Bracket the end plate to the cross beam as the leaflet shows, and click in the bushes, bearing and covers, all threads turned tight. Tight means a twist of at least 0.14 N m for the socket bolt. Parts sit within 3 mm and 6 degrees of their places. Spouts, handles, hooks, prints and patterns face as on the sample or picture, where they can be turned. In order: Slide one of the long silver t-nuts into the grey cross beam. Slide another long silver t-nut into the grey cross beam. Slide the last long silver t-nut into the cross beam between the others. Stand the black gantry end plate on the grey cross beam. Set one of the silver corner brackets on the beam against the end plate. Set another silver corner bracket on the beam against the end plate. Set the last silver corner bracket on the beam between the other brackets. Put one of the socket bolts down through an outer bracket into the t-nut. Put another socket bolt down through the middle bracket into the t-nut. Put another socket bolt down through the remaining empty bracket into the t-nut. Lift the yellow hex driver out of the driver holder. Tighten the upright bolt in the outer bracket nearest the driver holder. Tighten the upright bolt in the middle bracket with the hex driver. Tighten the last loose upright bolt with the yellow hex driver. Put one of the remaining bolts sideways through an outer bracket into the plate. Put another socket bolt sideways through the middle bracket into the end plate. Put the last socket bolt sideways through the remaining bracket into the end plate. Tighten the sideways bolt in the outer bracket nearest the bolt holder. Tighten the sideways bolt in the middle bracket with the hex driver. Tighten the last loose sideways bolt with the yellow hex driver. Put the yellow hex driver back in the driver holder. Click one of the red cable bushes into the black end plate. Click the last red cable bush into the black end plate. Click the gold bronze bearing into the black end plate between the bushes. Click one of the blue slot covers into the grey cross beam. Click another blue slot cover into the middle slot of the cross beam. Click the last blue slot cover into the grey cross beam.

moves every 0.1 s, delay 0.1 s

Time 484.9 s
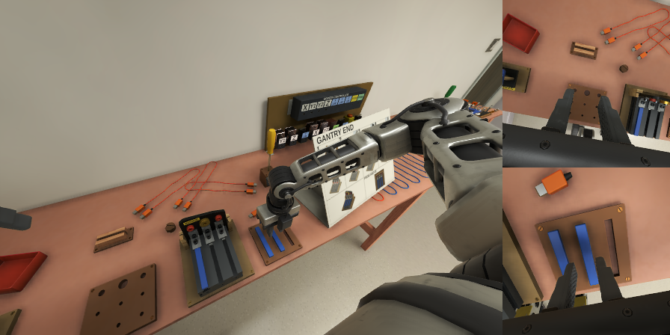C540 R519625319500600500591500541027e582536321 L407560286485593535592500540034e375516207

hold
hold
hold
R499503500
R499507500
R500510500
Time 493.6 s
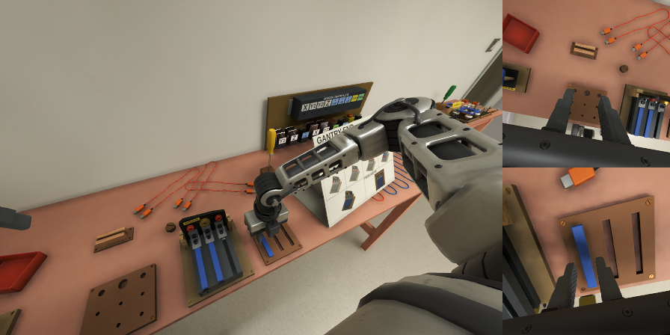C540 R510626316500600500592500540027e573537325 L407560286485592535592500540034e375516207

R500502500
R500504500
R499507500
R499510500500499500500
R500512500
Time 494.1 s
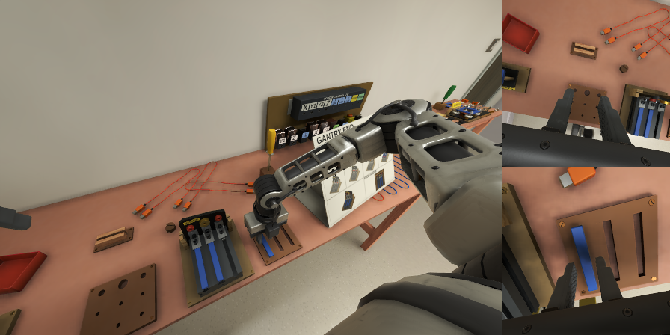C540 R510628315500600500592500540027e573538325 L407560286485592535592500540034e375516207

R500511500
R500507500
R500503500
R500501500
hold
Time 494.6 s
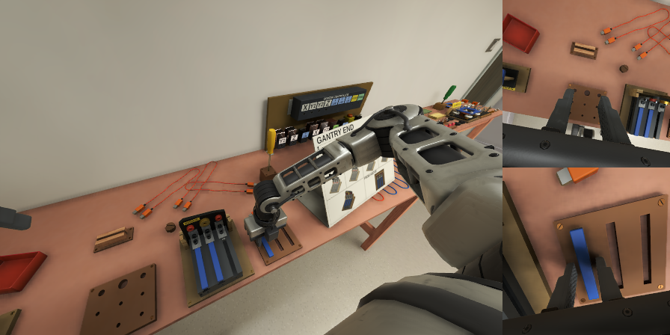C540 R510632315500600500591500541027e571540325 L407560286485593535592500540034e375516207

R500500500499500500482
hold
hold
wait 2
R500500500501500500494
hold
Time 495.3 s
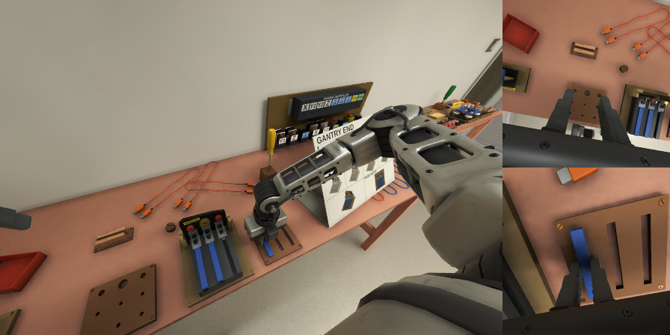C540 R510632315500600499591500541014e571540325 L407560286485593535592500540034e375516207

R500500500500500500500
hold
hold
hold
R500498500
R500496500
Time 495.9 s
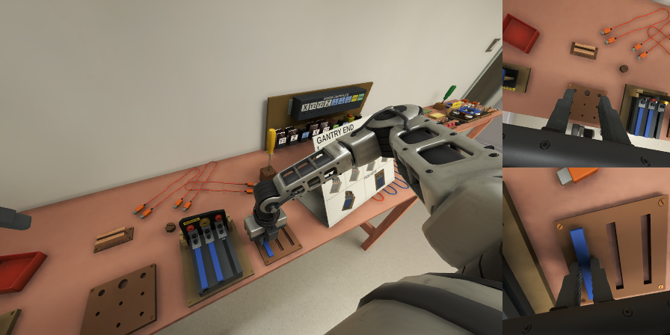C540 R510632316500600500591500541014e571540325 L407560286485593535592500540034e375516207

R499493500
R497488497
R494481494
R486474487
R477470481
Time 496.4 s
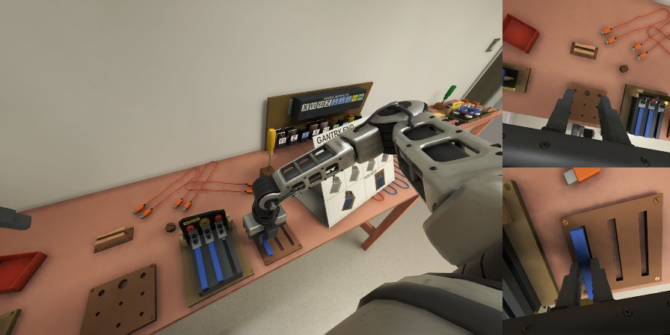C540 R509627314500600500591500540014e572538325 L407560286485593535592500540034e375516207

R467471475e466488508
R461475473e457489508
R461485477e456494506
R466496485
R477506492
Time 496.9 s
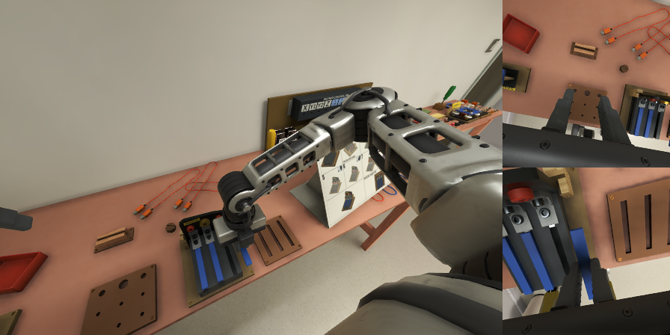C540 R492614303500600500591500541014e554533329 L407560286485593535592500540034e375516207

R487513497
R494513500
R499509500
R500504500
hold
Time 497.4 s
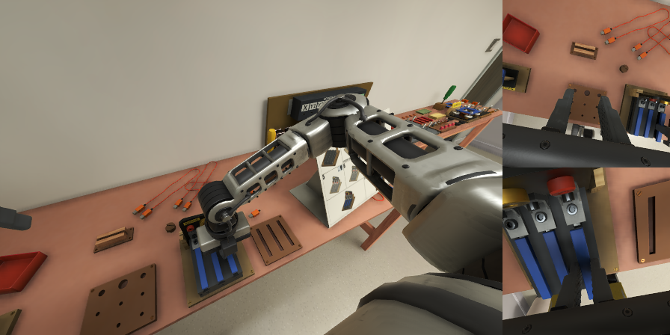C540 R485618300500600500591500541014e546537328 L407560286485593535592500540034e375516207

R500501500
hold
hold
hold
R500501501
R500503501500501500500
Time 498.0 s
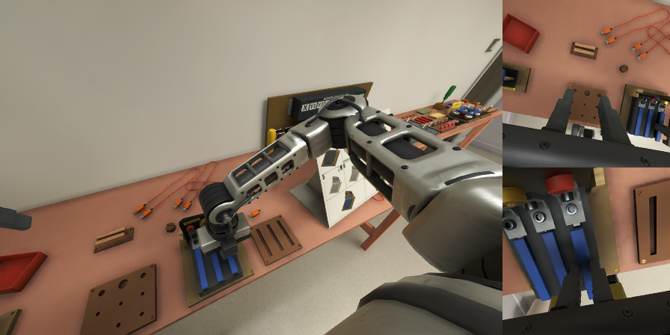C540 R485619300500600500591500541014e545537328 L407560286485593535592500540034e375516207

R500505501
R500507501
R500508501
R500508500
R501509500
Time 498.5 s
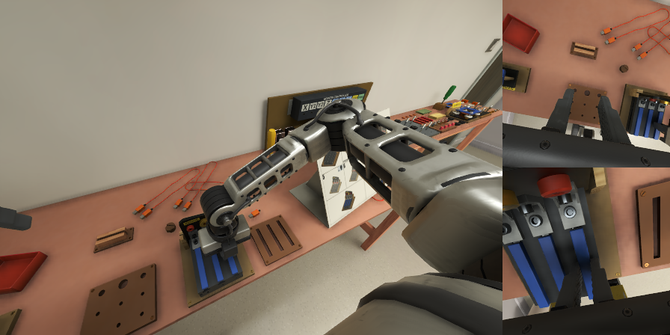C540 R485622301500600500592500540014e545539328 L407560286485592535592500540034e375516207

R501513500
R501515500
R501517500
hold
hold
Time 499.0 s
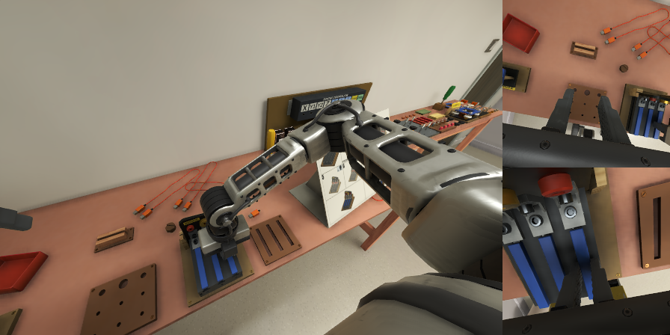C540 R484622302500600500592500540014e545539329 L407560286485592535592500540034e374516208

R501514500
R501511500
R501507500
R501502500
R501499500
R500497500
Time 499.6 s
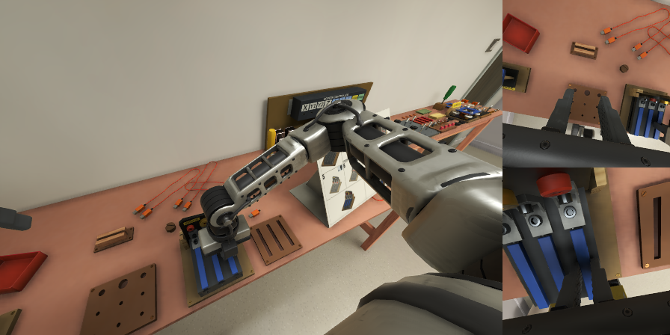C540 R485622301500600500592500540014e545539328 L407560286485593535592500540034e375516207

R500496500
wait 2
R500497500
hold
R501498500
R501498500500500500510
R501498500500500500509
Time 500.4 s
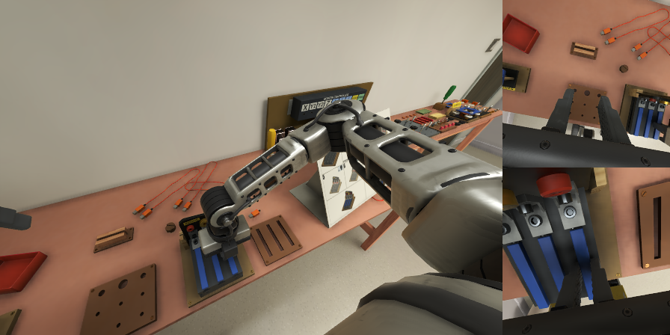C540 R485622301500600500592500540017e545539328 L407560286485593535592500540034e375516207

hold
R500497499
R499491499501500501500
R498481498505499503500
R497471495510497505540
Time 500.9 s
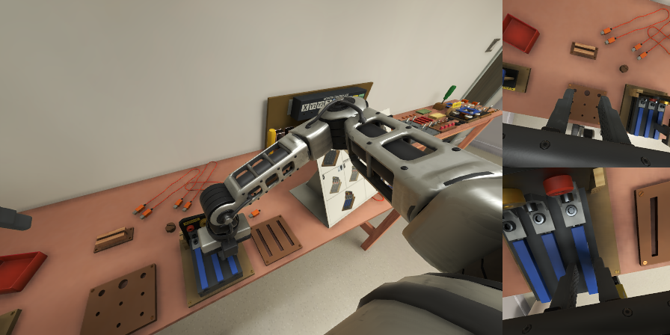C540 R484618301499600502592501540023e546538328 L407560286485593535592500540034e375516207

R495465492516496508540
R493464490520495510540
R493472491518496509517
R495482494513497506500
R498492497506498503500
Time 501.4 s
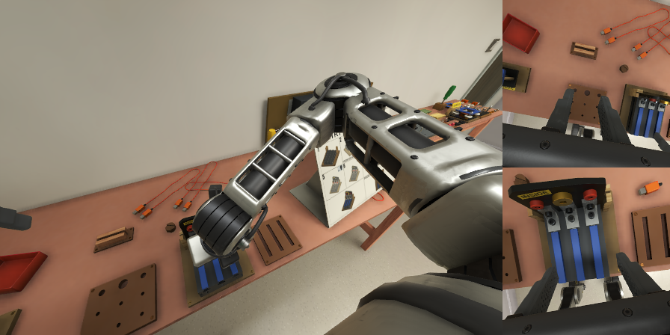C540 R482602297483594530588501547080e541528328 L407560286485593535592500540034e375516207

hold
hold
hold
hold
hold
